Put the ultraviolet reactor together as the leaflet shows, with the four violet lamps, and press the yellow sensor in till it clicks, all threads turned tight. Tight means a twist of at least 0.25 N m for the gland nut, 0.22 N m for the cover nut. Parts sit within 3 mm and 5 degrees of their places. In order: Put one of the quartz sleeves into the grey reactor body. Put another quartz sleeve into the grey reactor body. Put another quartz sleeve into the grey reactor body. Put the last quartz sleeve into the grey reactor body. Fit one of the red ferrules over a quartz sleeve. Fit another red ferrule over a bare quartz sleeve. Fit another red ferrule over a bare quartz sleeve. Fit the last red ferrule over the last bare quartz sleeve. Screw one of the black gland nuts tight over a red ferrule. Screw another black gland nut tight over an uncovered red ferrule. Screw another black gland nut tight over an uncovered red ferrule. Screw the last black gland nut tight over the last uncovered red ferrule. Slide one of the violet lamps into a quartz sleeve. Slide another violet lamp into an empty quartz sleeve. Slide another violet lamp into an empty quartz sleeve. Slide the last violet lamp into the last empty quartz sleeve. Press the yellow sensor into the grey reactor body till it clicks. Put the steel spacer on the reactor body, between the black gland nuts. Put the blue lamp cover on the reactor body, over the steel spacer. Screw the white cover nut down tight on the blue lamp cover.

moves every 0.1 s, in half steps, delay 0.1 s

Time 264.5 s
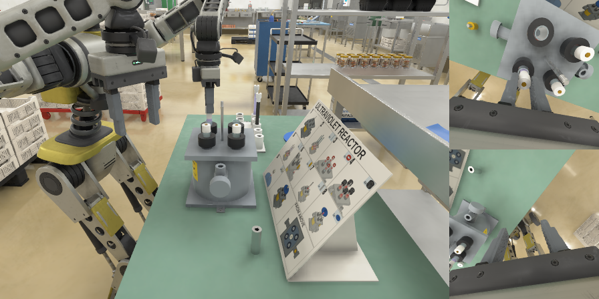C527 R461551370500600500433500426058e402525339 L489571450500600500515500401021e491496519

hold
L499504502
L499510502
L499514502
L500516500
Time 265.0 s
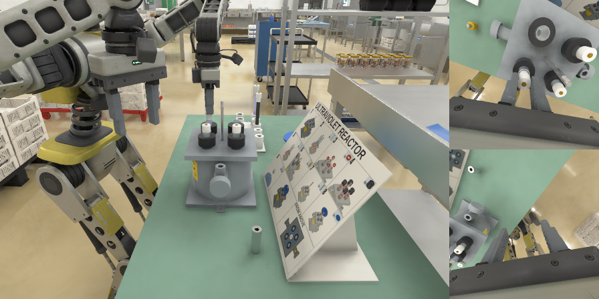C527 R461551370500600500433500426058e402525339 L489573450500600500515500401021e491497519

L498522499
L498524499
L500514500
L500504500
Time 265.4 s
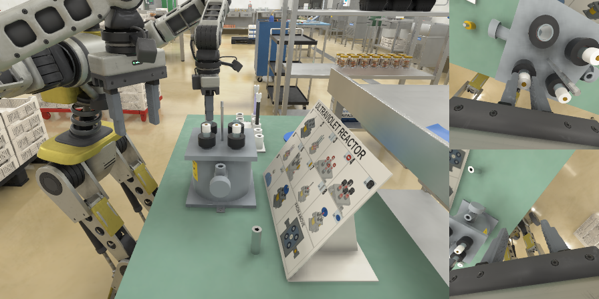C527 R461551370500600500433500426058e402525339 L489577450500600500515500401021e492499518

hold
hold
L500500500500500500521
hold
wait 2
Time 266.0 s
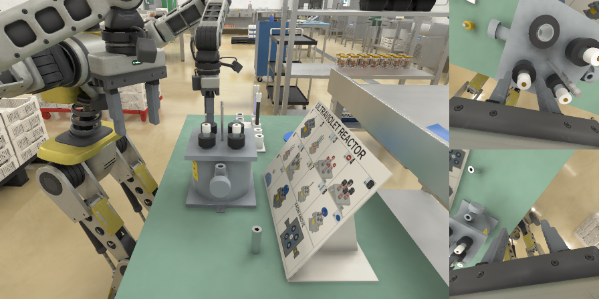C527 R461551370500600500433500426058e402525339 L488577450500600500515500401042e492499518

L500490500
L500470500
L505460512
L514464531e489484536
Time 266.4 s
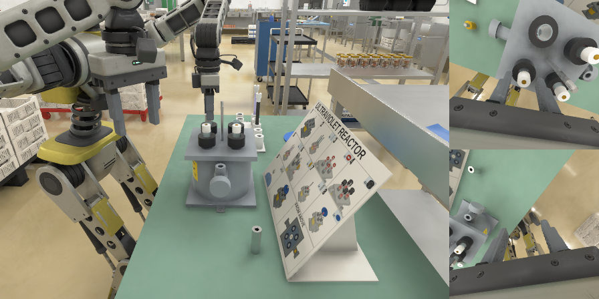C527 R461551370500600500433500426058e402525339 L488574450500600500515500401042e491498519

L525472557e488488561
L535474586
L542474604
L544476611500502500500
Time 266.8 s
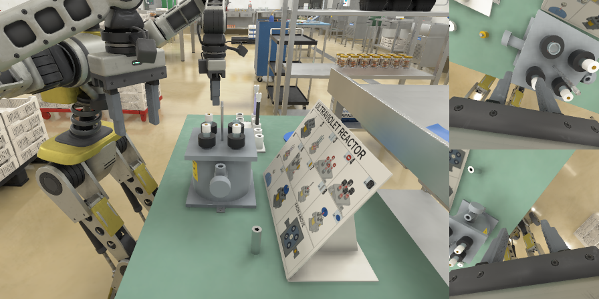C527 R461551370500600500433500426058e402525339 L494567462500600500515500401042e489496533

L544478613e467522603
L545482614e461524595
L547486614e460530586
L547492614502502499500e460538578
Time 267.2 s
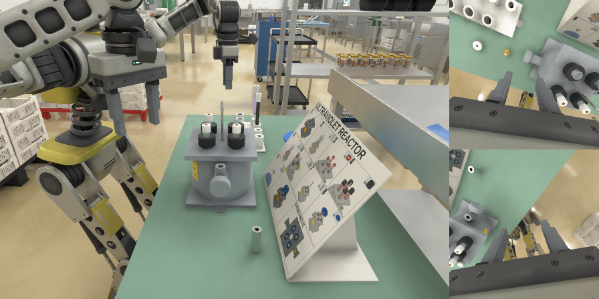C527 R461551370500600500433500426058e402525339 L503562487500600499514499401042e482501556

L547496616e460542570
L547502616e461542561
L547508614502502501500e464542552
L547512614e467542542
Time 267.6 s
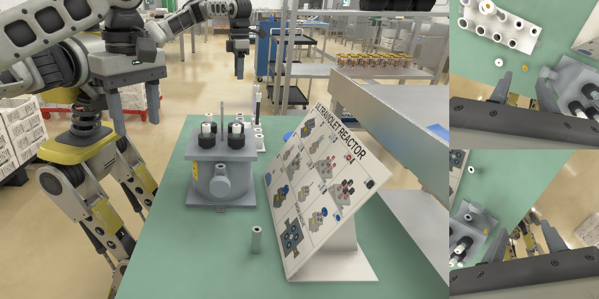C527 R461551370500600500433500426058e402525339 L513561512500600499513499401042e473510572

L547518614e469536535
L547522614
L547528614502502499500
L545532614
